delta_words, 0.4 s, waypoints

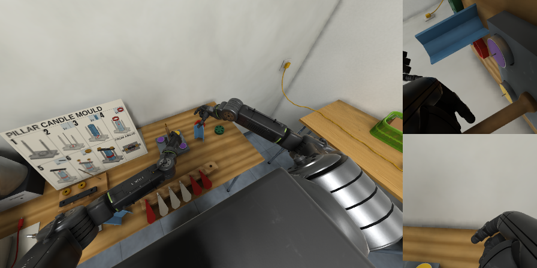R -21 487 447, -63 76 -14, -22 0 98, 52, tips 13 -5 104, 12 83 105, 5 36 62, -8 34 56, -18 33 50. L -160 556 393, -59 28 76, -79 2 -62, 16, tips 13 -19 105, 13 -60 106, 5 -36 62, -9 -34 56, -18 -33 50. Base. Head -27 54. Camera 654, 0 81 59, 100 0 0

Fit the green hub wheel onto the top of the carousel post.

R right 35 down 13 away 17 ccw 3 open 1t500500500i500500501m500500499r500500500l500500500 L right 23 up 17 near 33 tipnear 1 tipright 1 close 1t501500500i500501500m500500500r500500500l500501501 B500500500
